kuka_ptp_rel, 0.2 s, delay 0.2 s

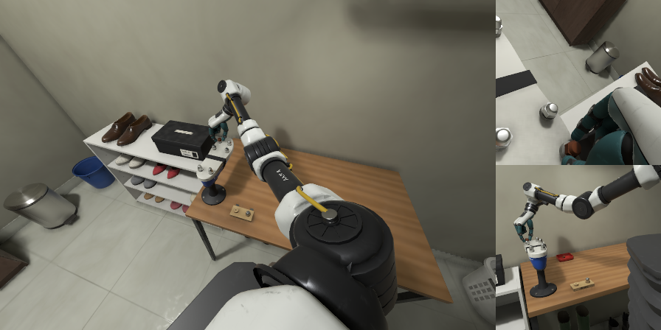R joints 59 32 51 54 -99 -64, 584 -437 210, 0 0 -100, 60 80 0, 9, tips 15 30 124, 16 64 125, 7 44 63, -9 40 58, -22 41 52. Torso joints 384. Base. Head -47 45. Camera 58 -64 687, 47 -51 -72, -73 -68 1

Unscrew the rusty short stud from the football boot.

PTP_REL {A1 -6.70, A2 0.34, A3 10.64, A4 -5.54, A5 5.19, A6 18.10}
GRIP(12.5)
SET_index({index_x -1.0, index_y 1.2, index_z 0.0})
SET_middle({middle_x -0.5, middle_y 0.0, middle_z 4.9})
SET_ring({ring_x 0.1, ring_y -0.5, ring_z 3.1})
SET_little({little_x 0.8, little_y -0.7, little_z 3.5})
